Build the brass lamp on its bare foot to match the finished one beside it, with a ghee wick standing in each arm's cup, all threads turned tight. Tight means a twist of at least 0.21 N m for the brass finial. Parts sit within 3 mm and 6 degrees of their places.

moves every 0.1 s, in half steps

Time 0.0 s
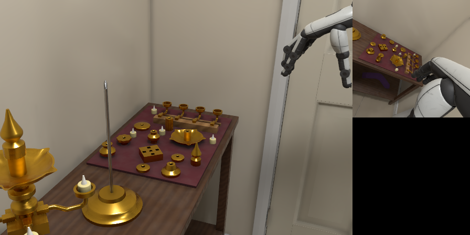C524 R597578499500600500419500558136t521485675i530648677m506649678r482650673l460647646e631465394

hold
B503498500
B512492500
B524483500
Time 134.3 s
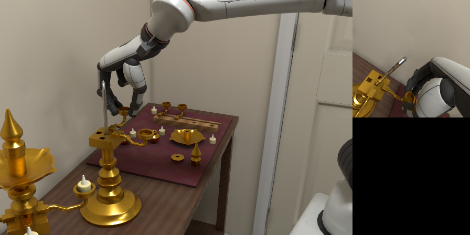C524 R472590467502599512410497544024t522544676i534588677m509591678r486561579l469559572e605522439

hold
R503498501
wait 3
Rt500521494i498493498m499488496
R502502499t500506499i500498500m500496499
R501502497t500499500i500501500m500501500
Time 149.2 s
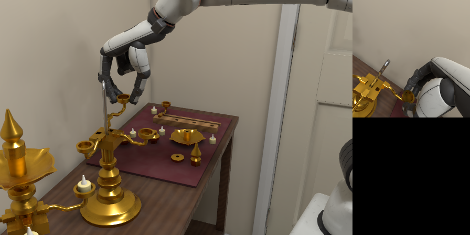C524 R472583469497600504406496533023t520544676i534590678m509587677r486561579l469559572e608522439

hold
hold
R501490502499494503500
R501482502497490504500
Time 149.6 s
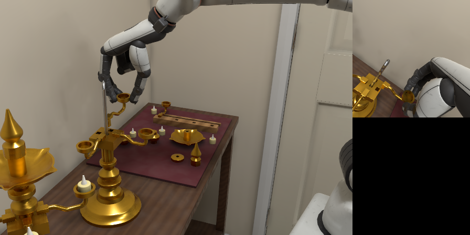C524 R472582470496600503405495530023t520544676i534590678m509587677r486561579l469559572e608522439

R502488504495486503500
R502500504493484504500t505529491i497481494m500491497
R503506505495484503500
R503504505495486503500
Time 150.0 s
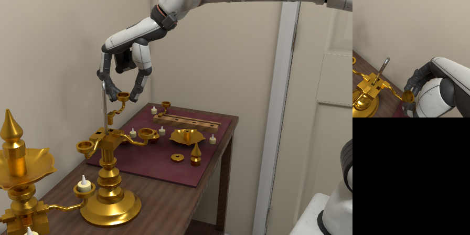C524 R472582470494600499402494519023t520544676i535590679m509588677r486561579l469559572e608522440

R501500502496492500500
hold
hold
hold
R504502498
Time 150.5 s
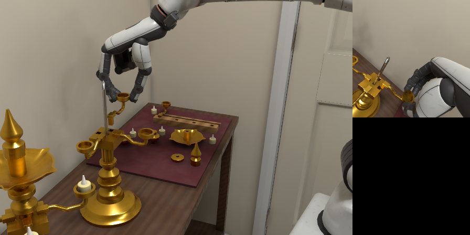C524 R472582470494600498402495517023t521544676i535591679m509588677r486561579l469559572e607522440

R505506493501502502500
R502508492
R501506493503500501500t506528490i496480493m499490496
R500508496506500499500
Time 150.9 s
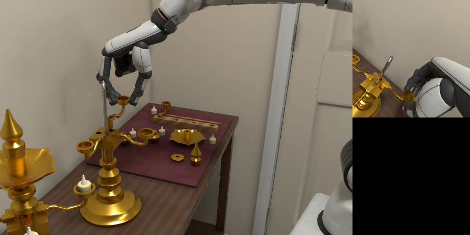C524 R472584469493600499402494518023t521544676i535591679m509588677r486561579l469559572e608522440

R501506497506500499500
R501504497504500498500
R502504499504500498500
hold
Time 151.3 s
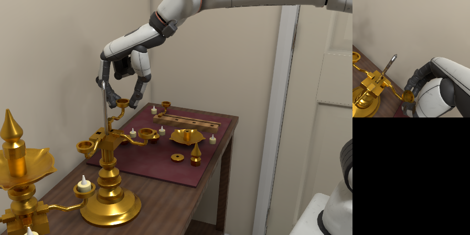C524 R472585468495600502402495518023t522544676i534591679m509587677r486561579l469559572e608522440

R504502500
R504502500
R503504501
hold
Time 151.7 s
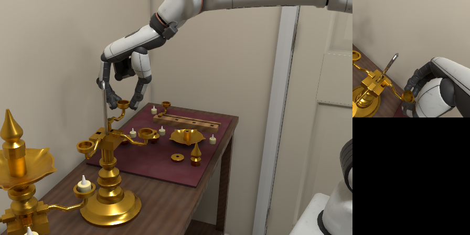C524 R472586468495600503402494518023t522544676i534591678m508587677r486561579l469559572e608522439

hold
Rt503529490m500492497
hold
hold
R500490500
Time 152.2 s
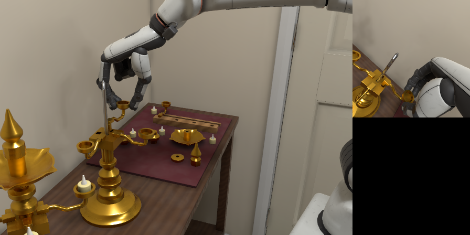C524 R472586468495600503402494518023t522544676i534591678m509587677r486561579l469559572e608522440

R502482499
R503478501
R503480501
R501486502
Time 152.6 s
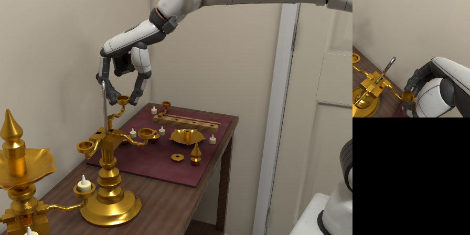C524 R472583468495600503402495518023t522544676i534591679m509587677r486561579l469559572e608522439

hold
hold
hold
R506498503498496501500
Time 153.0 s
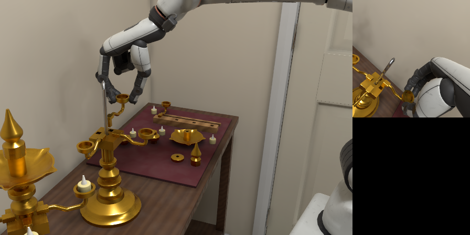C524 R472582468495600503402495517023t522544676i534591679m509587677r486561579l469559572e608522440

R507498508499492503500
R506498506
R503500501
R501504497502500499500
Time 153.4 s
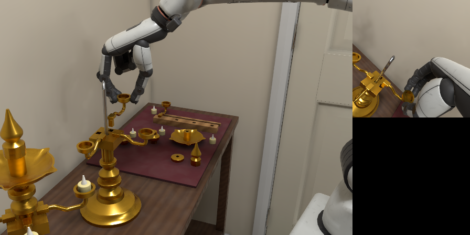C524 R472582469494600503401494514023t522544676i534591678m509587677r486561579l469559572e608522440

R500508496504500498500
R500508496506500499500
R501506497506500499500
R504504498
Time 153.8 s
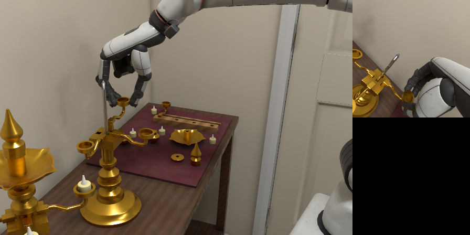C524 R472584468495600507401494514023t522544676i534591678m509587677r486561579l469559572e608522439

R503504501502500499500
R501502502
hold
R500500500
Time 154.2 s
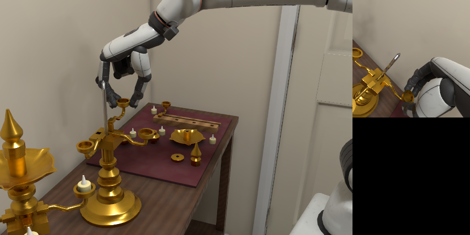C524 R472585468496600507401495514023t521544676i534591678m509587677r486561579l469559572e608522439

R501500497
hold
R504498498
R506496499
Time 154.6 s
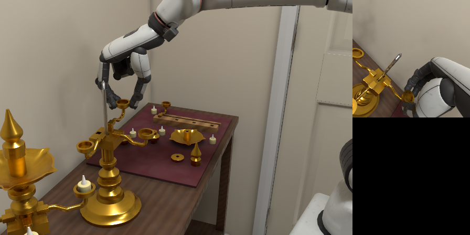C524 R472585468496600507401495514023t521544676i534591679m509587677r486561579l469559572e608522439

hold
R504498503
R505500504
R502500504
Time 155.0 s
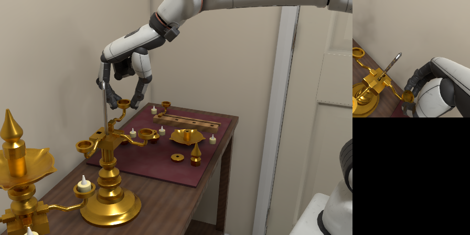C524 R473586468496600507401495514023t522544676i534591679m509587677r486561579l469559572e608522439

R501500502
Rt503528491
hold
R501498502
hold
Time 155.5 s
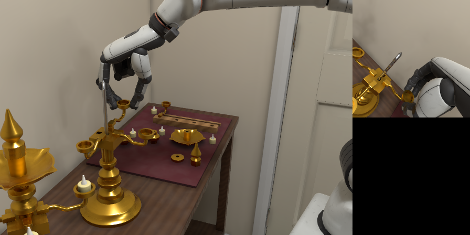C524 R472586468496600507401495514023t522544676i534591678m509587677r486561579l469559572e608522439

hold
R503498501
hold
R502500499503500501500
R501504497504500500500
R501508497505500497500
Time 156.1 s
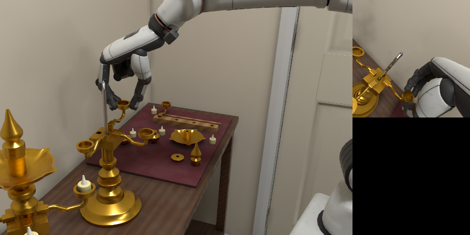C524 R472586468496600509401494514023t521544676i534591678m509587677r486561579l469559572e608522439

R502512499505500497500
R503512501
R504510500
R503506501
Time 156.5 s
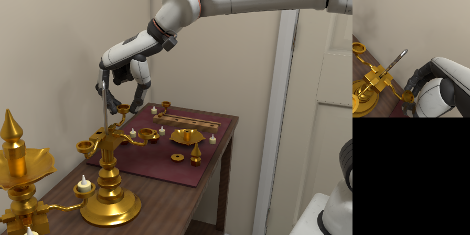C524 R472589468497599511401495514023t521544676i534591678m509587677r486561579l469559572e608522439

R503504501
hold
hold
hold
R502500499t501515496i498490497m500496498
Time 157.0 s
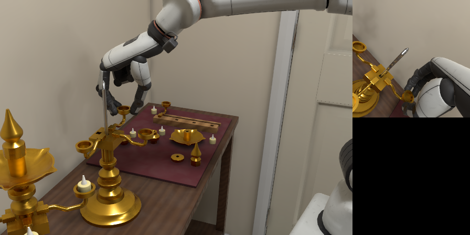C524 R472590468497599511401495514023t521544676i534590678m509587677r486561579l469559572e608522439

Rt499500500i500499500m500499500
Rt500499500i500501500m500501500
Rt500499500i500502500m500502500
Rt501499500i500502500m500503500
